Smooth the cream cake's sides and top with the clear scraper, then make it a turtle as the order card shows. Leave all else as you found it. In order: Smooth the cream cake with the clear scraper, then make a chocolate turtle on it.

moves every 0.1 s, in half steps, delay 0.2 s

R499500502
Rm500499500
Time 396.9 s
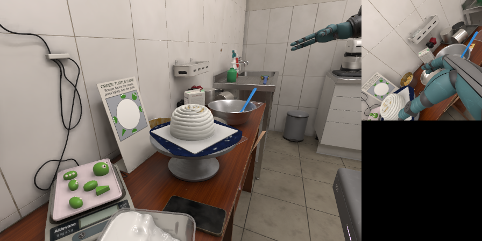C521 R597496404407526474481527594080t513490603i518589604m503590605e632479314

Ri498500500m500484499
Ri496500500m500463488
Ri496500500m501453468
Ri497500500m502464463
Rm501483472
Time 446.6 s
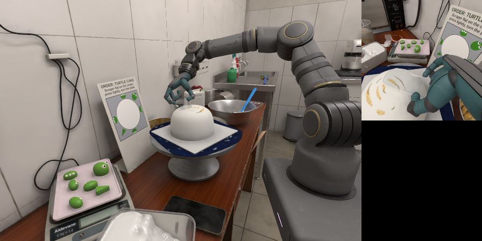C521 R500541399523576439403518485023t513515591i513564592m505538552e583497396

R505510524482510497500
R505494521487508498500
R503472517493504500500
R499452512497502500500
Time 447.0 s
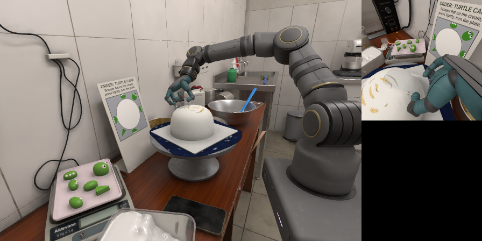C521 R500543403521569431402520490023t513515591i513564592m505538552e582500399

R497442508e488488489
R498456503
R499476502
hold
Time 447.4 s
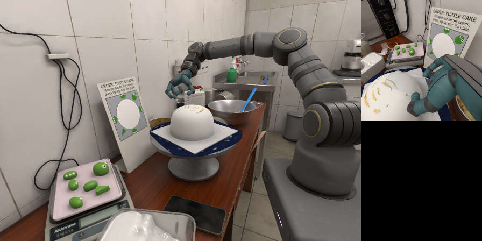C521 R500536406519567428402519492023t513515591i513564592m505538552e582500399

hold
hold
R484498501489510494500
R470494503475522487500
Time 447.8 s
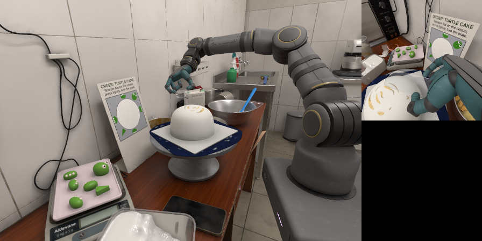C521 R500533406519567428402519492023t513515591i513564592m505538552e581499399

R455496507457536478500
R448498506444544471500t501508498
R445504507435548467500t501509497i502492497
R446508505430548463500t501510497i502490497
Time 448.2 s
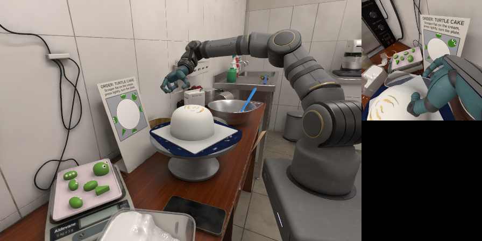C521 R495532406514553416404527501023t513515591i513564592m505538552e578502400

R446512505428544459500t501512497i502489497
R446512502428538459500t501513496i502487496
R449510502436530465500t501514496i502486495
R454506501450522473500
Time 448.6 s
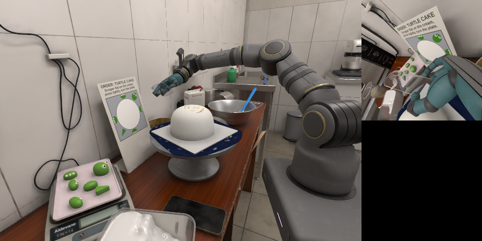C521 R485532406496512401415551510023t513515591i514564592m505538552e575508404

R470502500470514483500t501513496i501487495
Rt501510497i501490496
Rt500506498i500494498
R500500500t500505499i500495499
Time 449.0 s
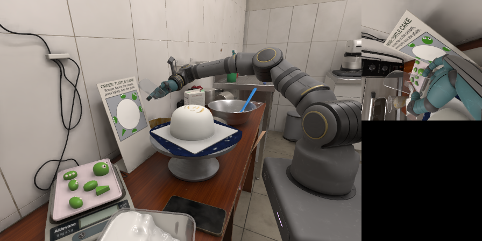C521 R477533407483487402425566504023t513515591i514564592m505538552e571514406

Ri500495498
R502500501t500506498i500494498
R513498509505502504500
R530500520511504506500e526480495
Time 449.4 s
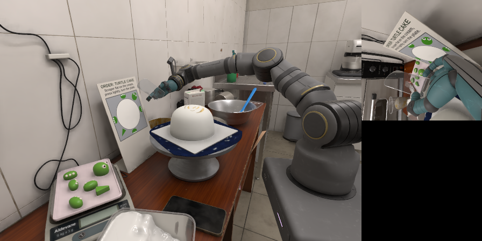C521 R477533407482486403425566504023t513515591i514564592m505538552e571514406

R560512537520508510500i501493498
R587528554526510512500t500507499
R613544569531512513500
R629554575533512512500
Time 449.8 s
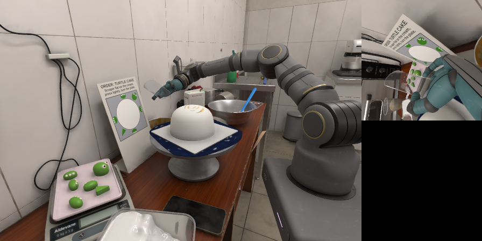C521 R484534411480493402423563511023t513515590i513564592m505538552e575511406

R637562574538514513500
R641568569539514514500t500508498i501492498e589486484
R641572562541512512500t500507498i501493498
R641574554544512510500t500508498i501492498
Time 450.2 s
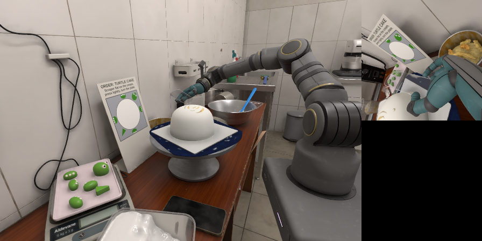C521 R505544424471511405420552530023t513515591i513564592m505538552e591508405

R643580546547514507500t500507498i501493498
R643584536550514507500
R639590523554514505500
R635596515556514501500e581498448
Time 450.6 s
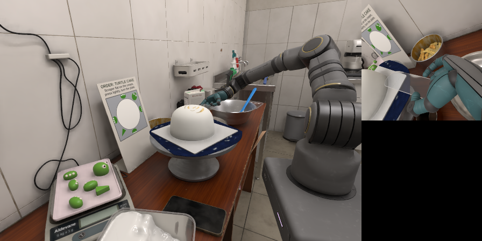C521 R530558433462533414420536549023t513515591i513564592m505538552e607506401

R625602505557514500500e576502447
R610606499556514499500
R578596495547510497500t501508498i502492497
R545580496534508498500t500507499i501493498
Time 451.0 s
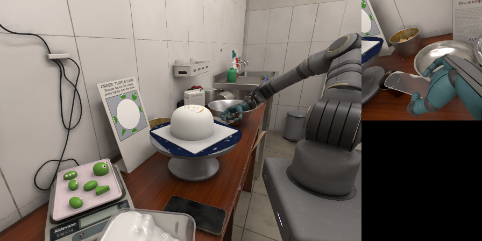C521 R553576437454558433425515564023t513515591i513564592m505538552e621506392

R518556499520504497500t501507498
R506538499
R500526500
R497522500
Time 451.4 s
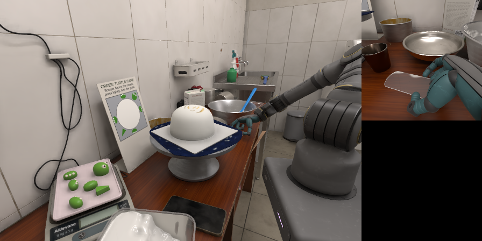C521 R562590436451570447428503570023t513515591i514564592m505538552e631511388

R497520500
R497518500
R498512499
hold
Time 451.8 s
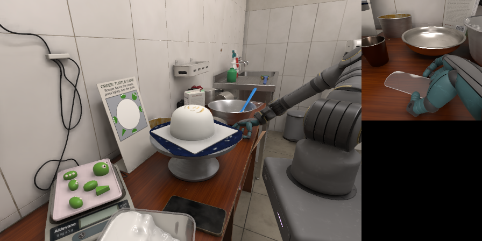C521 R562594437452570448428503570023t514515591i513564592m505538552e632514389

R498502499
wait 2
Rt500503499i501496499
Rt499500500i500499500
Rt500499500i500501500
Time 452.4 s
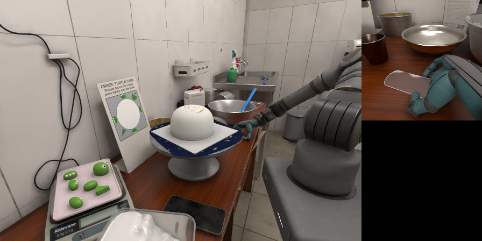C521 R562595436452570448428503570023t514515591i514564592m505538552e632515389

Rt499498500i499502500
Rt499497500i499503500
Rt499497500i499504500
Rt499497500i499506500
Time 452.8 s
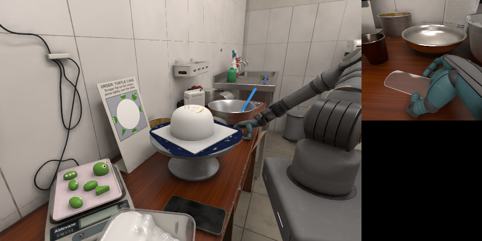C521 R562595436452570448428503570025t513514591i514564591m505538552e632515389

Rt500498500i499506500
Rt501499500i499506500
Ri499505501
R497498500
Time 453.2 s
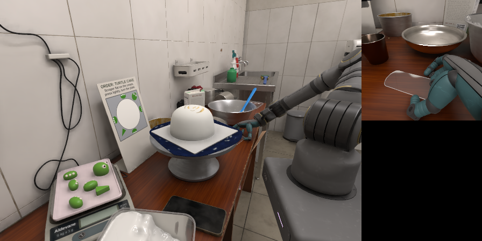C521 R562595436452570448428503570030t512510591i513569591m505538552e632515389

R497492500
R494478498500498500500i500502501
R489456494502496501500i500499500m500500501
R475438484506484505500t500499500i501497499m500499505
R458426469513466509500m500498506e483470493
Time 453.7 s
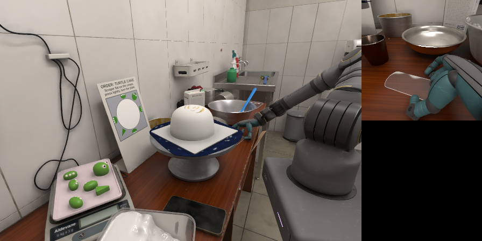C521 R562594436452570448428503570032t513510591i512573592m505538552e632514389

R445426460518456513500i500498500m500499506
R444432459518456513500m500500505
R455450467513468509500m500500504
R473472480
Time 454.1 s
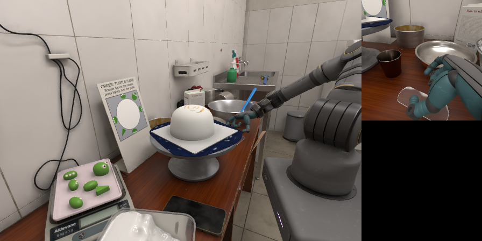C521 R556582432457572445418495557031t513509591i513570591m505536558e629509387

hold
R496498499
hold
hold
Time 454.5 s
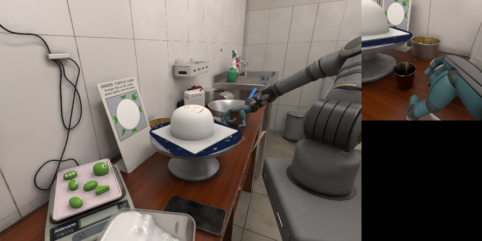C521 R551576428462573444411489545031t513509591i513569592m505536562e628507387

hold
hold
R497500500
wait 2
Rt500499501i500501501
Rt500497506i499505507
Rt502490511i499512512
Rt499484512i500515511
Rt500484507
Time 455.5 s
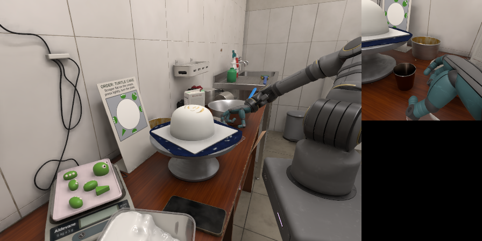C521 R550576428462573444411489545035t513507594i512573596m505536562e628507387

Rt501490502i502506501
Rt500496499
hold
hold
R501484506t499507501i499495501
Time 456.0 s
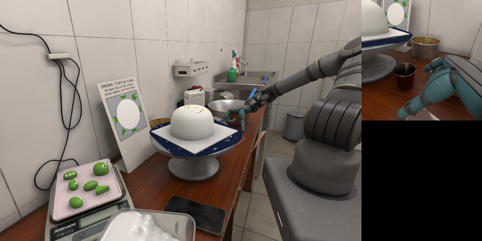C521 R550576428462573444411489545059t514490603i513588604m505536562e628507387

R502466511502498501500t499512501i499489501
R497444515506488502500t500513501i500488501
R481430516515476503500t500511500i500491499
R445418507522460507500t500508500i500492499
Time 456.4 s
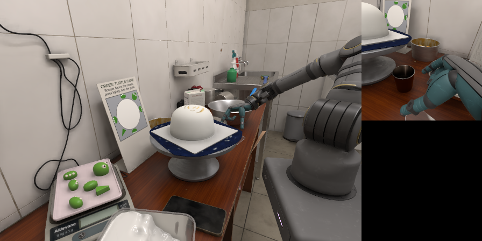C521 R551572429462573444411488544047t513498605i512579606m505536562e628507387

R410414498531448513500t500501500i500498500
R373418481536438519500t501515499i501483499m500500499e435502554
R350426467541434522500t500503500i500497500m500500501
R340438451543434526500t501513499i501486498m500500499
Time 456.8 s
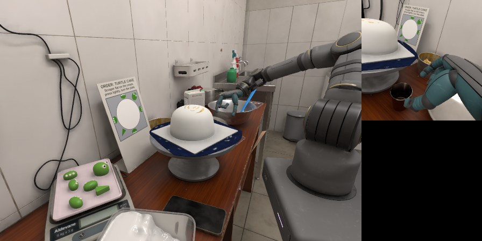C521 R541559430472580447404479519035t513506605i513571605m505536562e623505390

R337448437543436529500t500496500i500506500m500500501
R340460424543438529500
R342470414543440529500i499508501
R348480403543442529500
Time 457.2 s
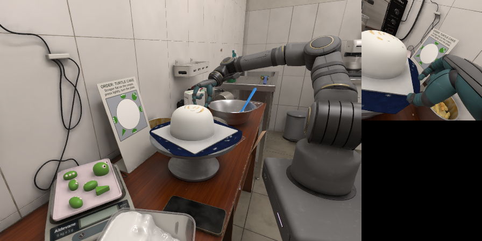C521 R514548422478588458410465474023t513514604i513563605m505536562e608507400

R355488393545444530500e391504514
R362494384544446528500
R367502377544448528500
R373512372544448525500
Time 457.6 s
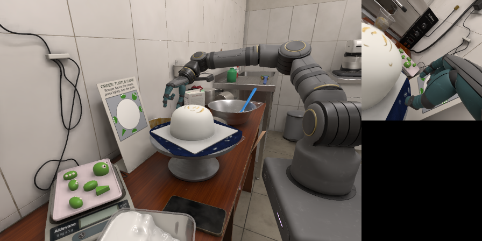C521 R488545405474593474433464435030t513510605i512569606m505536562e590509406

R378522368542446524500
R384534367542446521500
R390546369539446521500
R400560379537448520500
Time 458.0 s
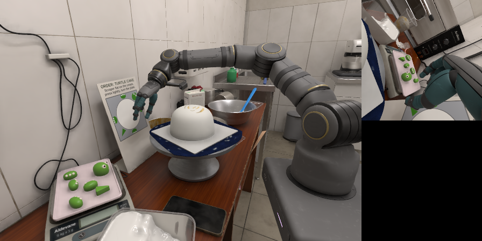C521 R466548384467594489463476410030t513510605i512569606m505536562e569510403

R411572398533452517500
R435576430525462513500
R458570459517474507500
R479548485509486504500
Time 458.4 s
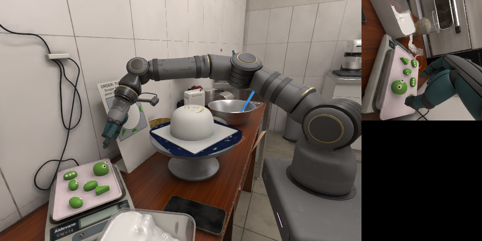C521 R448558363459591497495495400030t513510605i512569606m505536562e547516394

hold
hold
hold
hold
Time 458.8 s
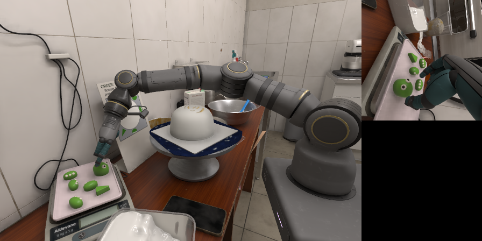C521 R444566360457590498504500400030t513510605i512569606m505536562e539522389

hold
hold
R502498501
hold
R502498501
R502498501
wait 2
R498512499499504502500
R496528499499506502500
R492538501
